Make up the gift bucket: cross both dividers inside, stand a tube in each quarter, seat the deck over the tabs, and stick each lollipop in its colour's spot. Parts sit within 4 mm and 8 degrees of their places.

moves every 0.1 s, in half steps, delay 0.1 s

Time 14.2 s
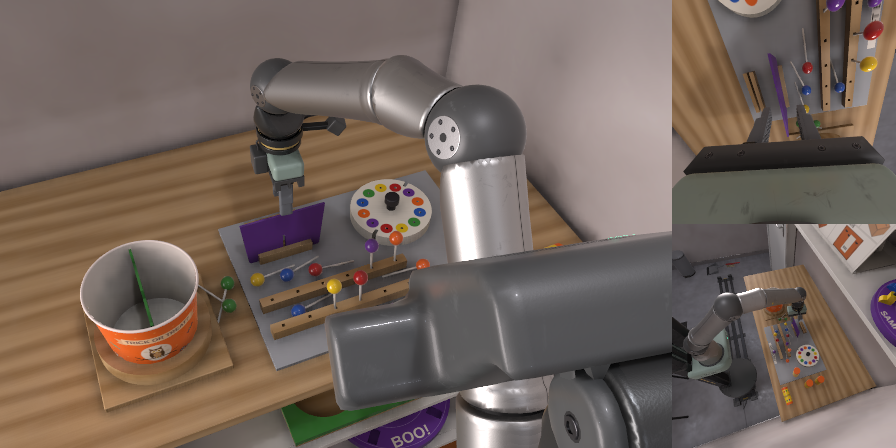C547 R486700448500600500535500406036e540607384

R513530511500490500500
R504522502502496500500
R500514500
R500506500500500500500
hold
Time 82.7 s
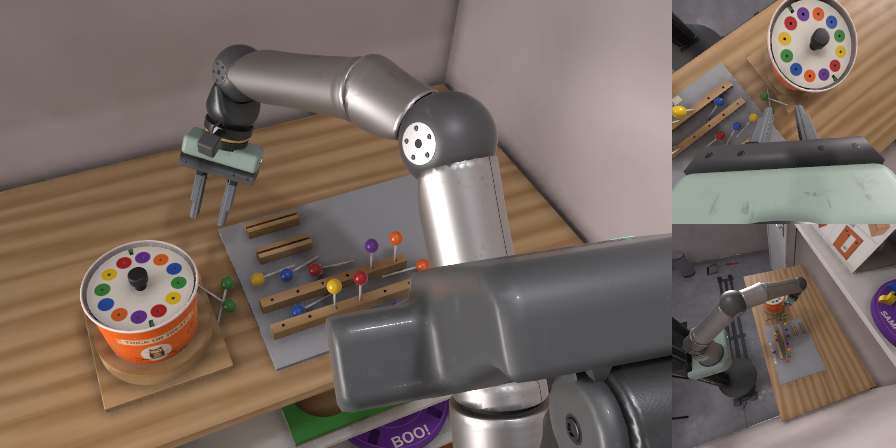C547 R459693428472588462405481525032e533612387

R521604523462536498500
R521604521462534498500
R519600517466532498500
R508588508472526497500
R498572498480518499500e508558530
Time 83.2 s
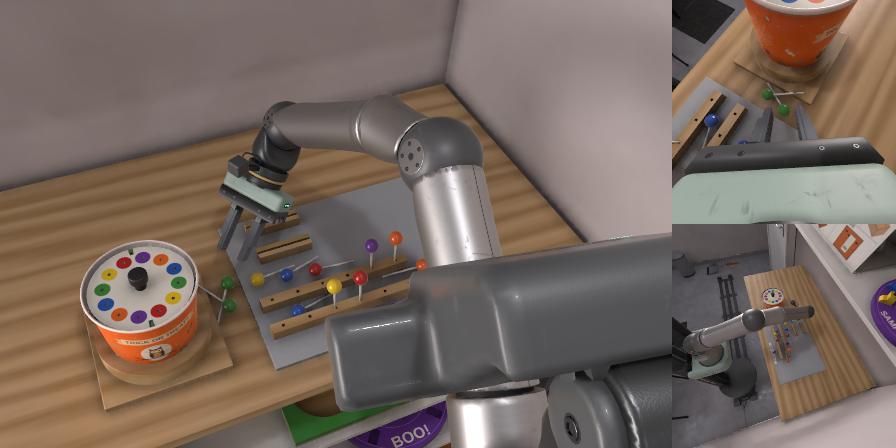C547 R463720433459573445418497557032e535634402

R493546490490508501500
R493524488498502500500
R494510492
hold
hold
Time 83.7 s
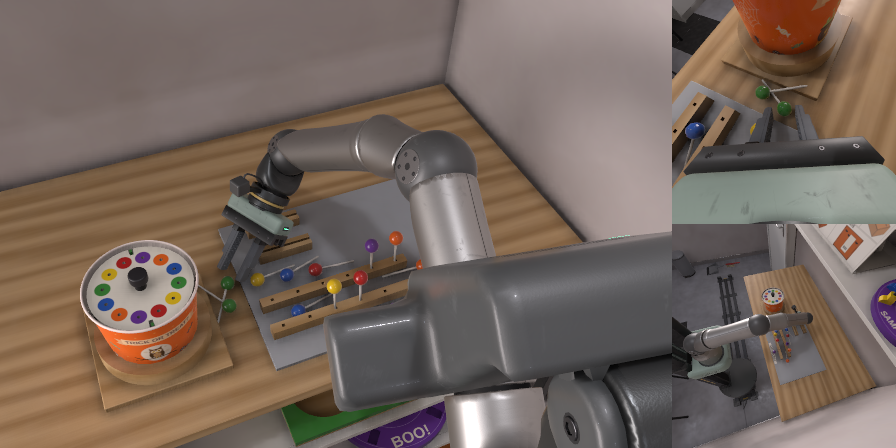C547 R462727431457571444420500560032e536639404

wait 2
R498502498
R496508494
R491514488
R489518487
R491516488
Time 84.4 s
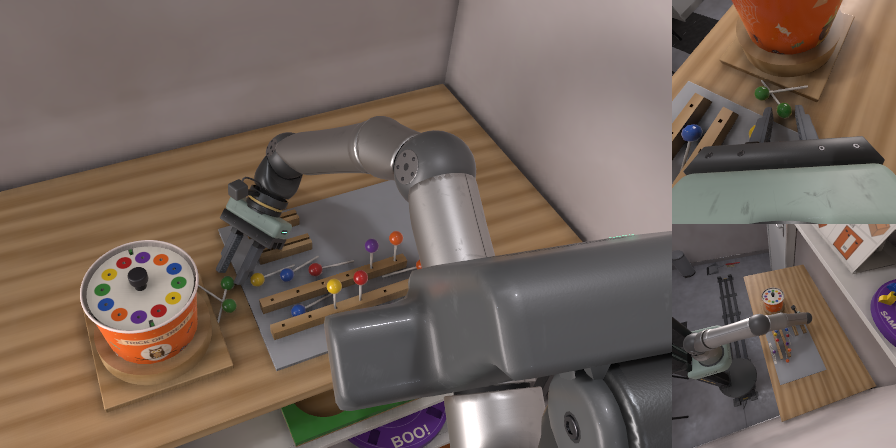C547 R461729429457571444420500560032e535639404

R494510492500500500468
hold
R498502498
hold
hold
R498500502
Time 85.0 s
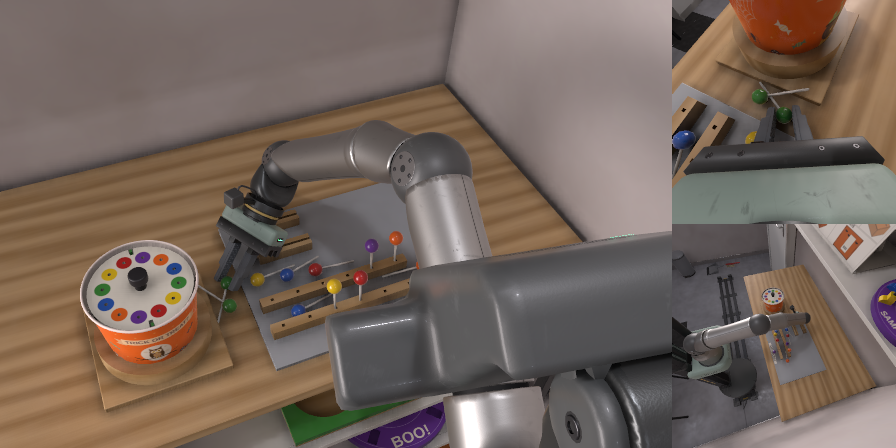C547 R460731428458571444420500560023e534640404

R498500508502502500500
R499494516510502499500
R501490522516500499500
R501486522520500497500
R501486522522500497500
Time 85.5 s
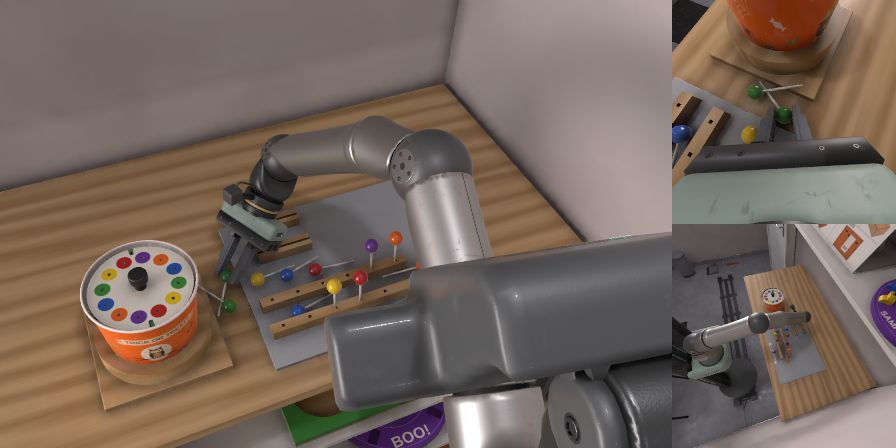C547 R459729433458577452420494560023e534636403

R503490522516500497500
R503494526508500500500
R503488528
R503476526
R501460526502500500500
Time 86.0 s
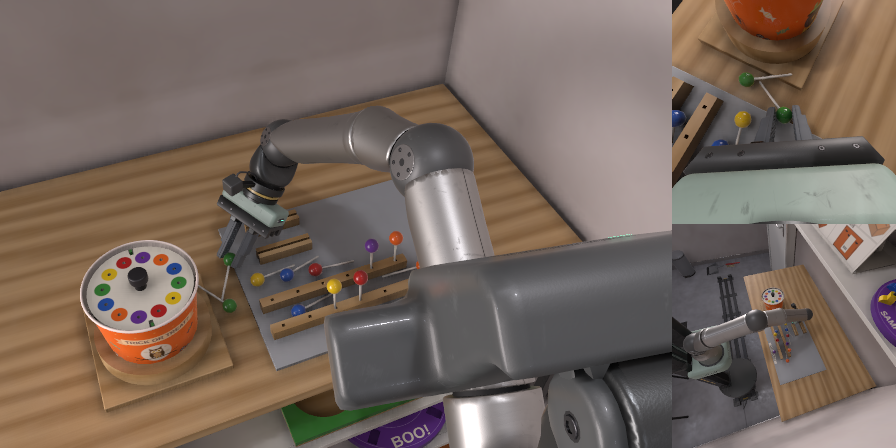C547 R460726439459581458420490559023e533634402

R499444522506500500500
R492426508514500499500
R484414495526500499500
R475402483538502496500
R471394475544502496500e500392412
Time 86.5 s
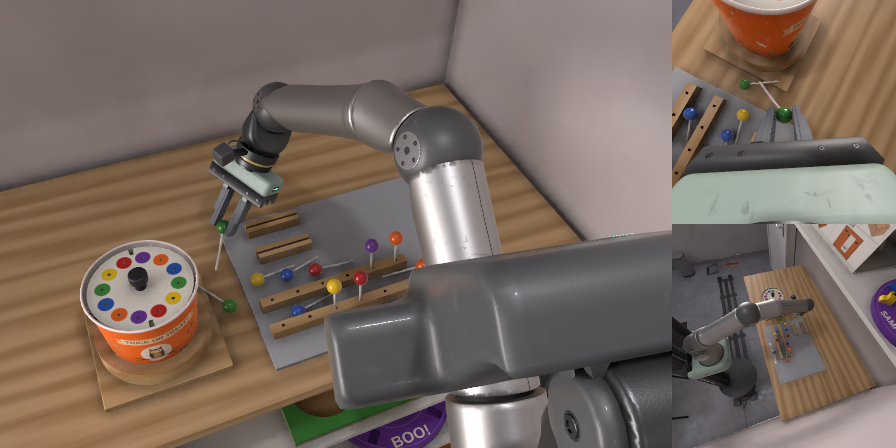C547 R457704441459588475420480557023e533616391

R468392470546500496500
R468394470546500496500
R462404464546500496500
R456422456548500496500
R443450441548502494500
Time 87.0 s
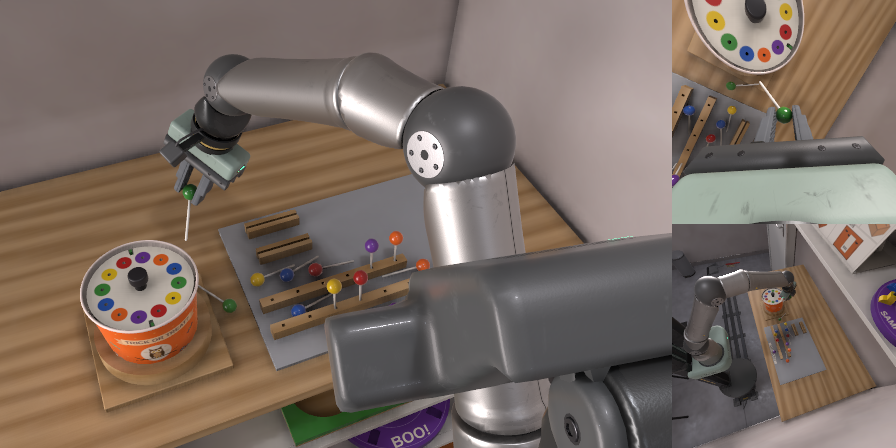C547 R447677431463591516419460543023e530593362

R434476427546502492500
R432490425544502494500e460478420
R436494429542502494500e458488430
R436498429540502494500
R434502425540500492500
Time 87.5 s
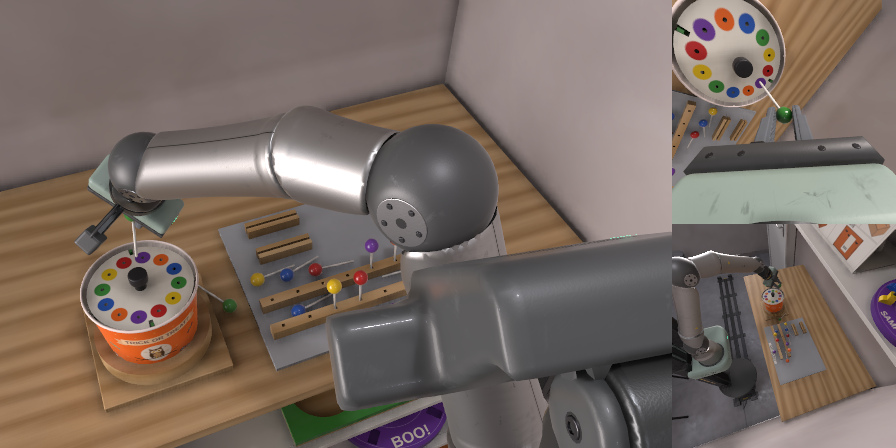C547 R429673411469580552417450526023e519588340

R445508437536500494500
R460520456526502499500
R477524475514502499500
R492520490
R500512500
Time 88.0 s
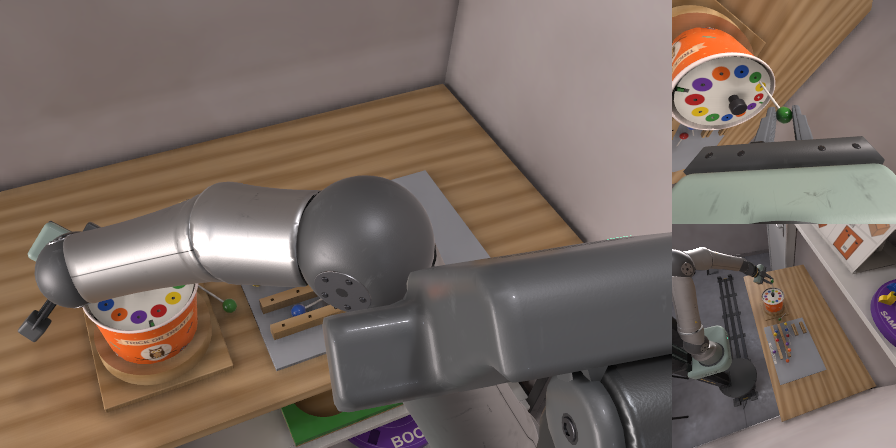C547 R420678400471568567416449516023e508590332

hold
R500502500
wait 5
R502502500
R502504498
R502506498
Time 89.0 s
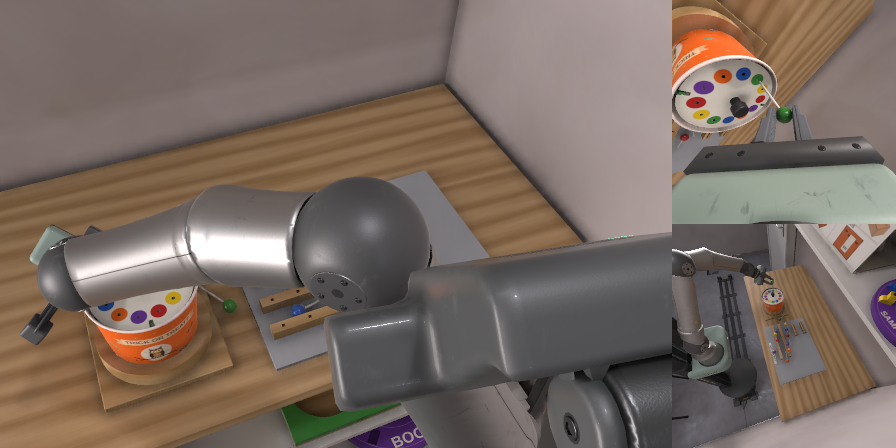C547 R420679400471568567416449516023e508591332

R500508500
R500510500
R500510500
hold
hold
